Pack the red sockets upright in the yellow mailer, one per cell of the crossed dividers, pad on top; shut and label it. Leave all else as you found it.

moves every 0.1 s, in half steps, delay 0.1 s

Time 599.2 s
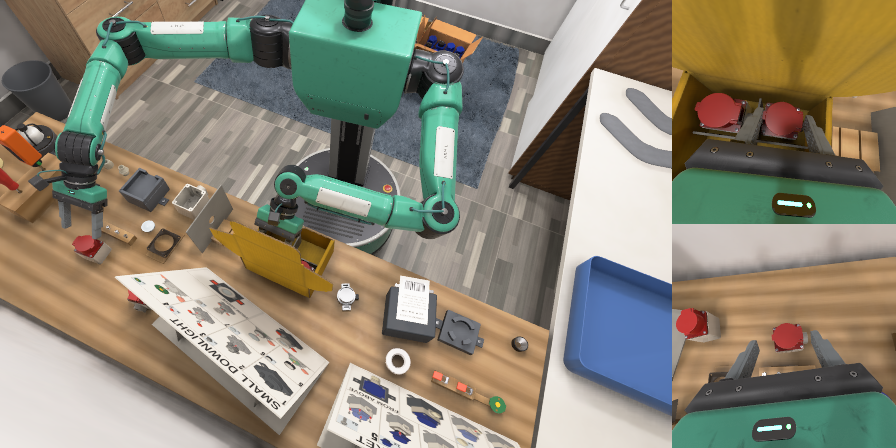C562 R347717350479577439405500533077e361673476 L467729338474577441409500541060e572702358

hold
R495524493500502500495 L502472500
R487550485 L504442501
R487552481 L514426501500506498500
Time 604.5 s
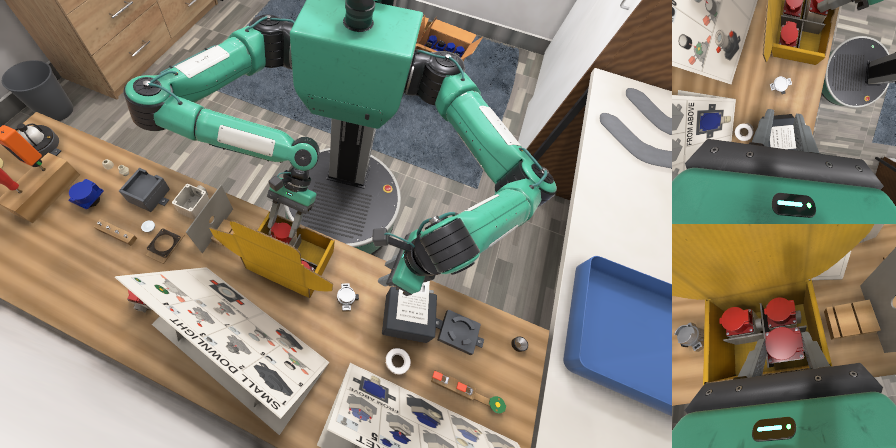C562 R473721354472577442410500543052e400663408 L534684311471595514541500591030e614670360

R500528502
R500514502
R501506504500500498510
R501506504500500498508
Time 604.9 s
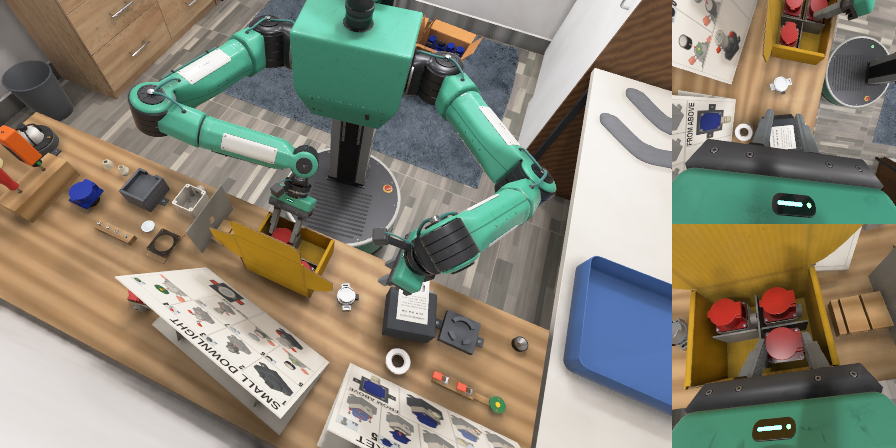C562 R473727354472576441410500543052e401666407 L534684311471595514541500591030e614670360

hold
hold
hold
hold
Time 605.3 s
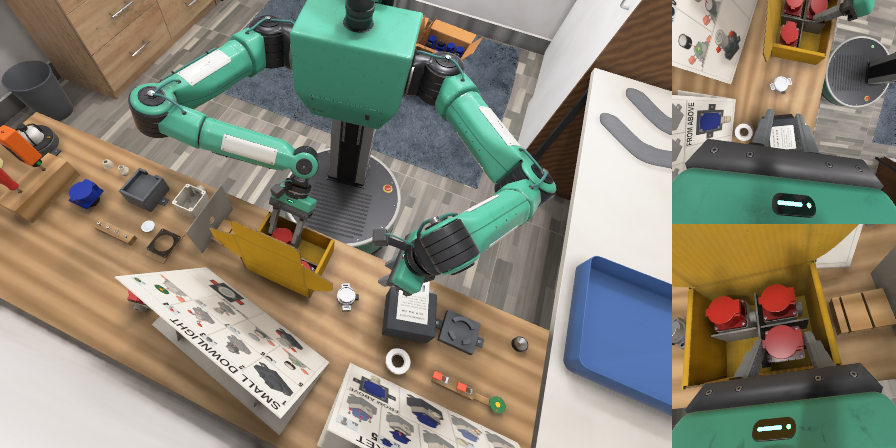C562 R474728354473576442410501543060e401667407 L534684311471595514541500591030e614670360

hold
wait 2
R498498502
R496498501
hold
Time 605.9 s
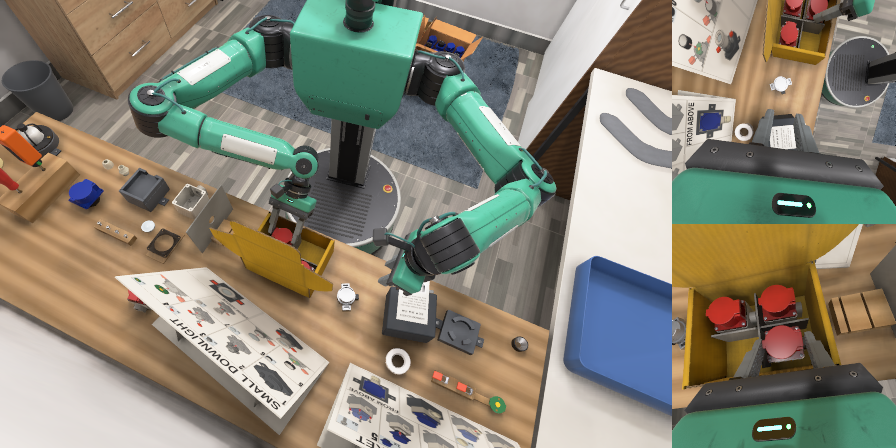C562 R473728354473576442410501543060e400667407 L535684311471595514541500591030e614670360

hold
hold
R500474502
R497448504
R486428508502498500500e484460519
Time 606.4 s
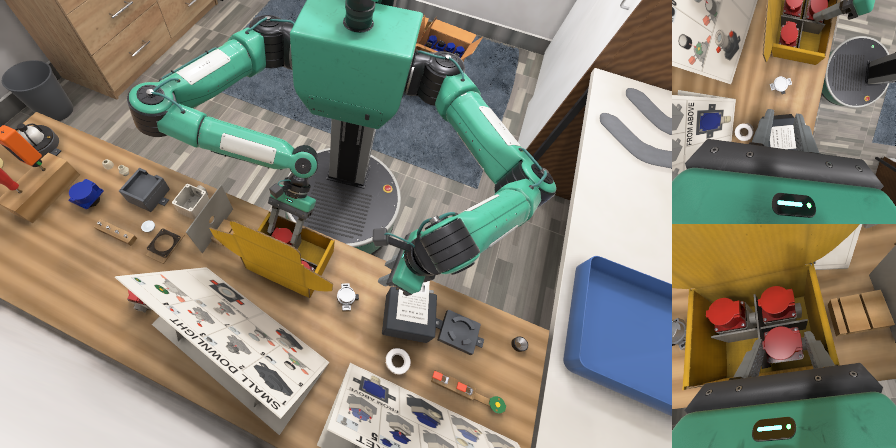C562 R473726354473576441410501543060e400666408 L534684311471595514541500591030e614670360

R470422510502496500500e469454535
R444434518500494500500e446466557
R421452522500492500500e429484576
R409462519500492500500e424492587
